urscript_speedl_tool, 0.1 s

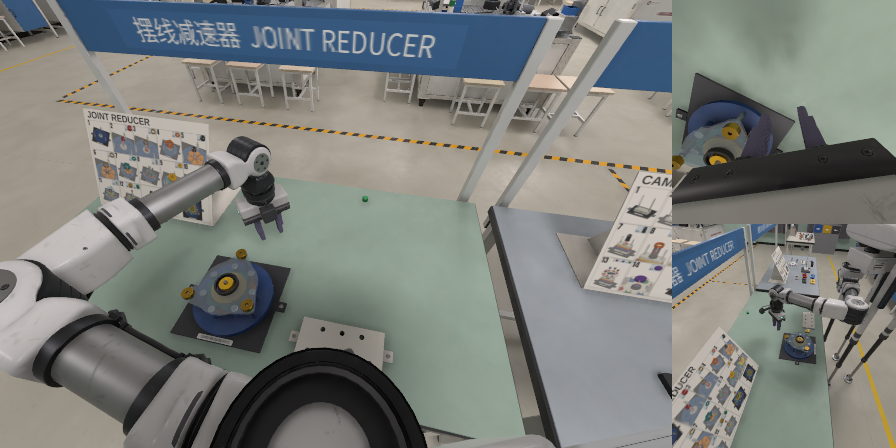R -169 512 427, 0 100 -1, 86 0 51, 37. Base. Head -9 49. Camera 1415, 0 75 66, 100 0 0

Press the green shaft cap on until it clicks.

speedl(in_tool([0.038, 0.219, 0.034, -0.01, 0.02, 0.15]), a=5)
rq_move(168)
set_base([0.000, 0.000, 0.00])
set_head([0.00, 0.00])
